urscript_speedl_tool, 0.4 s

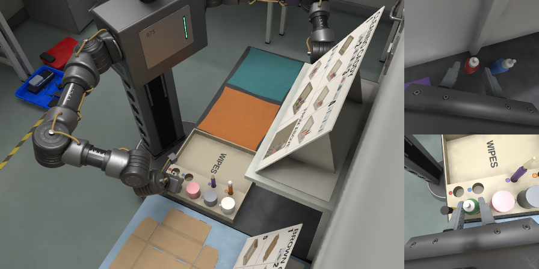R -182 1166 696, 25 81 53, 91 0 -42, 29. L 403 1178 882, 34 77 -54, -85 0 -53, 48. Base. Camera 1253, -6 80 60, 100 8 0

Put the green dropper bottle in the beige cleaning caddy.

speedl(in_tool([-0.010, -0.002, 0.012, 0.00, 0.00, 0.00]), a=5) # right
rq_move(196) # right
speedl(in_tool([-0.002, 0.001, 0.053, 0.00, 0.00, 0.00]), a=5) # left
rq_move(154) # left
set_base([0.000, 0.000, 0.000])
